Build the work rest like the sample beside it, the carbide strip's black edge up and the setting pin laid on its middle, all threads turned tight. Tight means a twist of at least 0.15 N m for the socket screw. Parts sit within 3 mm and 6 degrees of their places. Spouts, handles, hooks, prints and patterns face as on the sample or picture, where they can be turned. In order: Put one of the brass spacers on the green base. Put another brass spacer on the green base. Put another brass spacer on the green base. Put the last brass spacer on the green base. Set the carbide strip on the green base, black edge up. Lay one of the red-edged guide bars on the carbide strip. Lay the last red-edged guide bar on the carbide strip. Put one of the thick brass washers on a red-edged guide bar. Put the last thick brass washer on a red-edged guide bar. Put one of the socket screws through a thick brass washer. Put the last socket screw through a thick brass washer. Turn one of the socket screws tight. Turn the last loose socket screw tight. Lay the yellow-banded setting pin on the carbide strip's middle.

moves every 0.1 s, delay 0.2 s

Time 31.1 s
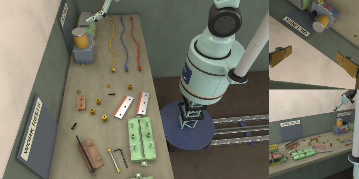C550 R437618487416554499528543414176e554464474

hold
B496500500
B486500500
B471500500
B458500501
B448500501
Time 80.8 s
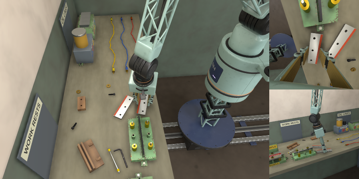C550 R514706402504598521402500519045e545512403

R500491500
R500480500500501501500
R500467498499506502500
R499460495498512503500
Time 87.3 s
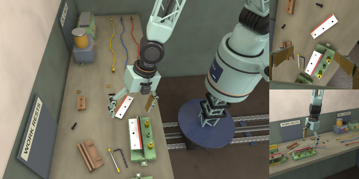C550 R498686371476596484590528534166e559496408

R499502503501498503500
R499501504502498503500
R500502507503498502500
R498503512506495505500
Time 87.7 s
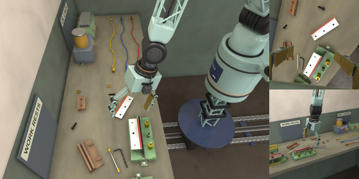C550 R497686372473595485587530538166e559497408

R496504519510491508500
R494505524514487511500
R495506526516486511500
R494507525518487511500
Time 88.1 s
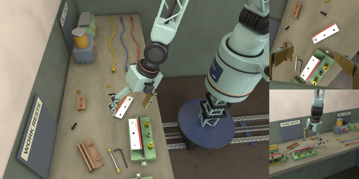C550 R496687377468594490582533547166e559497407

R493508525520487510500
R492509525521488508500
R492513523521489507500
R492519519521489506500
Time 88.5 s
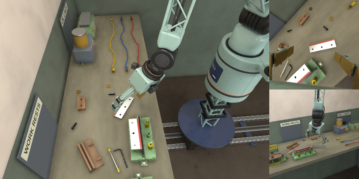C550 R492690389454589505562528573166e557502401

R493525512521489504500
R494525506518491503500
R496522502514494502500
R498514501508497501500
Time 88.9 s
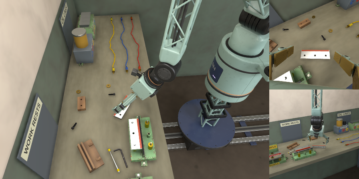C550 R490697396447583519549511587166e552511393

R500507500504499501500
hold
hold
hold
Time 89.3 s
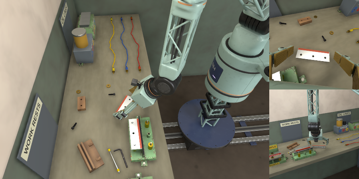C550 R488703396445579527543500590166e549519385

R498506500
R497513500
R496515501
R497511501
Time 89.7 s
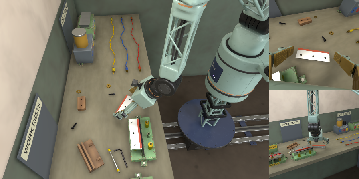C550 R488705396445579527543500590166e548522384

R499506501
hold
hold
R500499500500500500474
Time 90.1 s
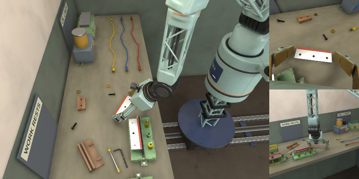C550 R487709397445579527543500590166e546525383

hold
hold
hold
hold
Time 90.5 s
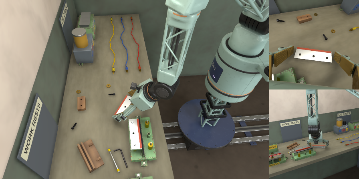C550 R487709397445579527543500590156e546525383

hold
hold
hold
R500492500
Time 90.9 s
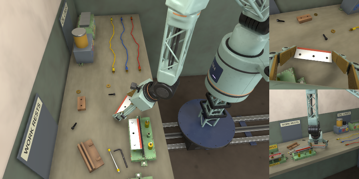C550 R487709397445579527543500590149e546525383

R500482500
R501466499499499500500
R503453496499498501500
R510452486499495501500
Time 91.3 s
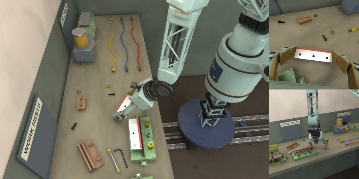C550 R487706397444579527543499590149e547522384

R518461473499491502500
R524476462500487502500
R529488456501485501500
R529495453501484499500
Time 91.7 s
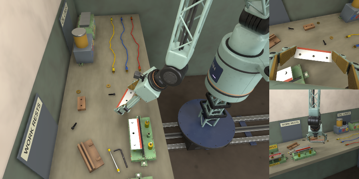C550 R492687389441578519533502594149e563504388

R530498452501484499500
R530497452500484499500
R529497453499484499500
R528499456499486498500
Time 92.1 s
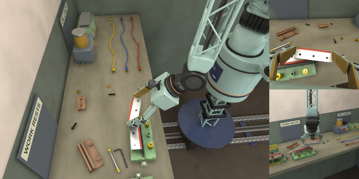C550 R505684369437577507511500599149e574503378

R525503461499488498500
R515508475500492498500
R506512490501496498500
R501509498
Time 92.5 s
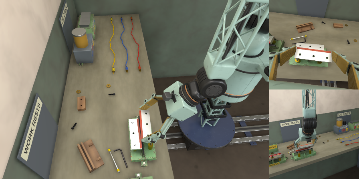C550 R515685353438578496494500600149e581502373

R500503500
hold
hold
R500502500
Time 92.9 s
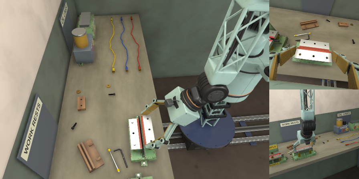C550 R516688351439579495491499600149e580505371

R501504500
R501507500
R501508500
R500509500
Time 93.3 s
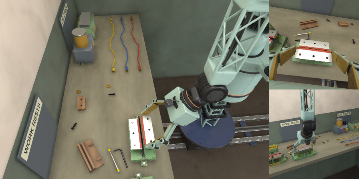C550 R516690351439579495491500600149e579507369

R500509500
R500505501
hold
hold
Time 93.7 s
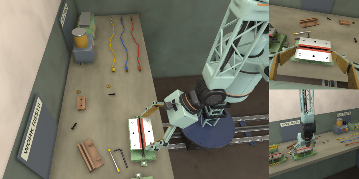C550 R516694351439579495491499600149e577510367

hold
R500500500500500500513
hold
hold
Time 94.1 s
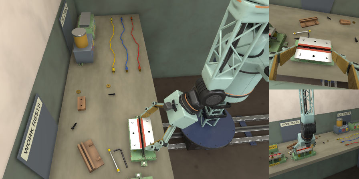C550 R516694351439579495491499600149e577510367

hold
R500499500
R502491500
R503482503500500500460
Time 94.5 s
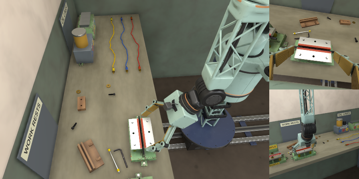C550 R516694351439579495491500600162e577510367

R498474515499501501460
R488473530499502501460
R477484544500504500500
R469497552501505500460
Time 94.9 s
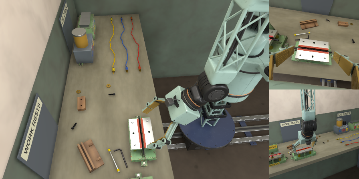C550 R516687353439579495491500600162e580504372

R465506555502505500460
R465506557502505500460
R466505557501505501460
R465505557501505501460
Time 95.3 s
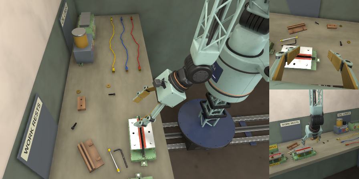C550 R503684377439579499497500600118e565501391

R466505557501504501460
R467505556501504502460
R466506556500505502471
R466506556500505502500
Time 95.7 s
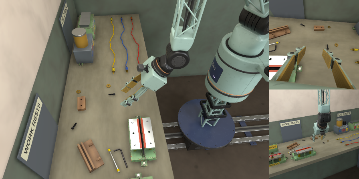C550 R490686398439579502502499600069e555502404

R465506556500505503500
R466510552500505503500
R471521541
R478530528501502500500
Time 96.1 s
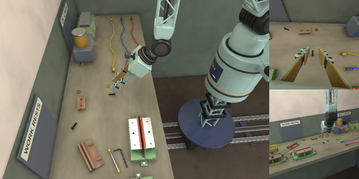C550 R474689424437578505509501600040e539507427

R485529513
R493522504501501500500
R498511499
hold
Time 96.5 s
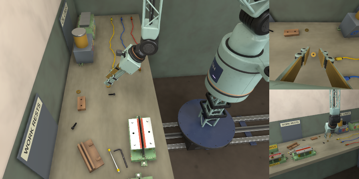C550 R466699435438578506511501599040e530515432

hold
hold
hold
hold
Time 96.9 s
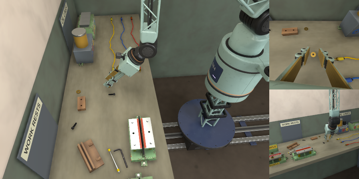C550 R465702435438578507512500599040e528518431

R499506500
R498511500
R497513500
R498510500
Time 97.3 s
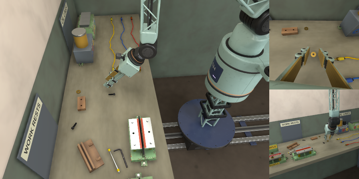C550 R465704435438578507512500599040e526520431

R499505500
hold
R500500500500500500490
R499501500500500500479
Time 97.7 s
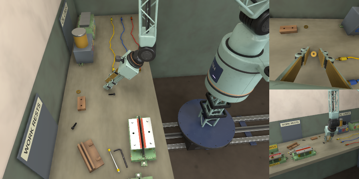C550 R464707435438578507512500599040e525523431

hold
hold
hold
hold
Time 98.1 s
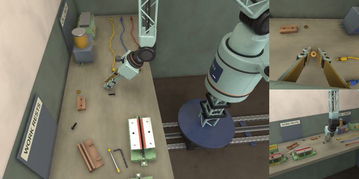C550 R464707435437578507512500599024e524523431

R500500500500500500493
R500500500500500500504
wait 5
R500491500
R502481498
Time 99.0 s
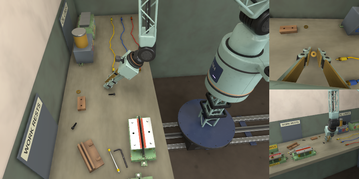C550 R464707435438578507512500599024e525523431

R509469488500498500500
R517465475500496500500
R527471460500493500500
R533481450500492499500
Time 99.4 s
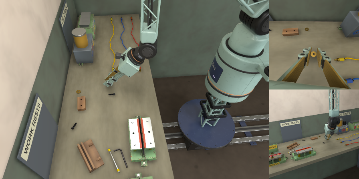C550 R467697432437577506510500600024e533513429

R535489446500491499500
R536491445500490499500
R537490445499489499500
R537490445499489499500
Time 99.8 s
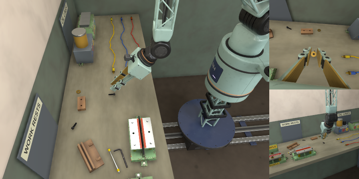C550 R478690414437578501500499600024e543507418

R537490445499489499500
R536491445499489499500
R537490445498489500500
R537490445498489500500
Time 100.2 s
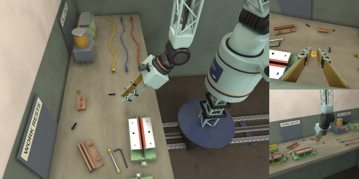C550 R496685388438578491484499599024e559501400

R537490444498488500500
R536492446498488500500
R532500452498490500500
R525510460499491499500
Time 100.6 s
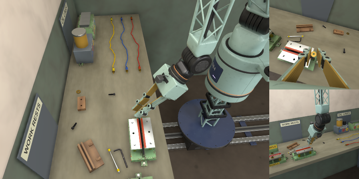C550 R509681368439577482471499596024e569498390

R514517476500494498500
R505518492
R500512500499499498500
R499505501
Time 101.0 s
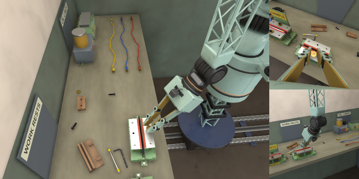C550 R520684351441577475461499592024e575502378

hold
hold
hold
hold
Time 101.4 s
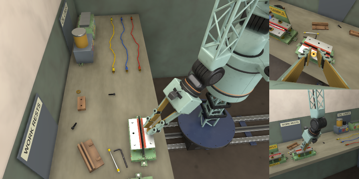C550 R520687351443578474460501592024e574503379

R500503499
R499505499501500500500
R499506499
R500506500
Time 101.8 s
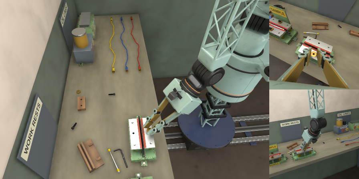C550 R520687351443578475460500592024e573504378

R500504500
hold
hold
R500500500500500500514
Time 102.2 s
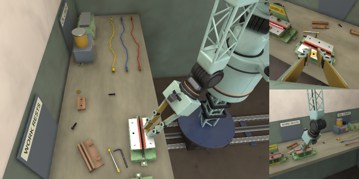C550 R519689351442578475460500592024e572505377

hold
hold
hold
hold
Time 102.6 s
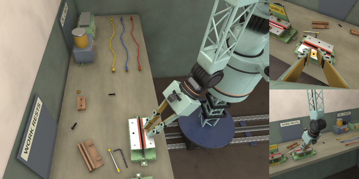C550 R520689351442578475460500592029e572505377

hold
R500499500
R502492501
R501483503
R493475512499502500500
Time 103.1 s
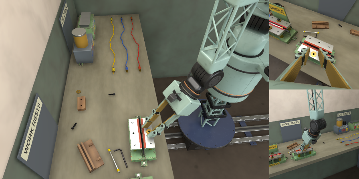C550 R520689351443578475460500592038e573505377

R480473522498504500500
R465484531499505500500
R455498536499506500500
R449507537499507500500
